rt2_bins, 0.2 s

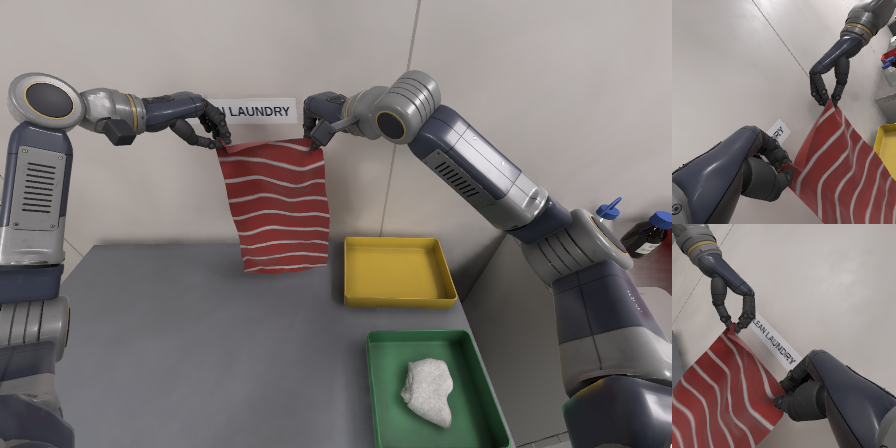R 617 48 449, 39 31 -87, 68 54 50, 0, tips 13 40 125, 21 51 126, 4 51 126, -13 47 122, -27 49 109. L 616 230 449, 37 -33 -87, -65 58 -50, 0, tips 16 -43 122, 21 -58 125, 4 -57 124, -13 -54 122, -28 -56 110. Base. Head 0 44. Camera 117 1 706, 72 0 -70, 0 -100 0

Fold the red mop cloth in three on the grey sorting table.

0 120 128 115 125 131 127 255 128 128 128 128 128 128 128 128 128 128 128 128 128 128 128 126 128 115 130 131 126 255 128 128 128 128 128 128 128 128 128 128 128 128 128 128 128 128 128 128 128 128
